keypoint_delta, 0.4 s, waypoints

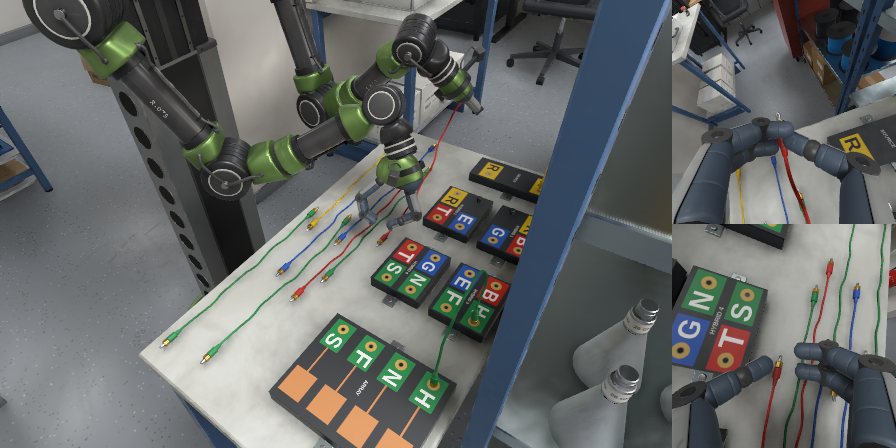R 44 624 649, -36 85 -39, -91 -25 32, 20, tips 0 -19 129, 12 18 131, -12 18 131. L 265 517 945, 46 66 60, 51 36 -78, 0, tips 0 7 129, 12 0 128, -12 -12 131. Base. Camera 689, -5 69 73, 100 7 0

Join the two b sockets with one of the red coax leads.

R509548532490475465503474453t500504498i500496498m500496498 L500500500t500495498i500503498m500514489 B500500500
